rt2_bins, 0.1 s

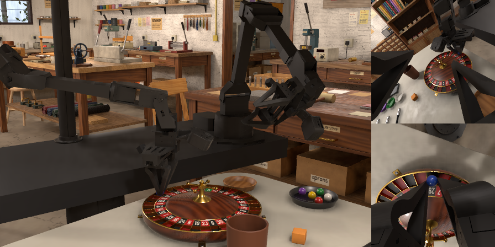R 352 21 841, 1 0 -100, -65 76 0, 16. L 430 212 1003, 0 -98 -18, -71 13 -69, 66. Camera 1155 -452 1198, -81 54 -22, 56 83 0

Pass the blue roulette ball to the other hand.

0 128 128 128 128 128 128 135 128 128 128 128 128 128 0
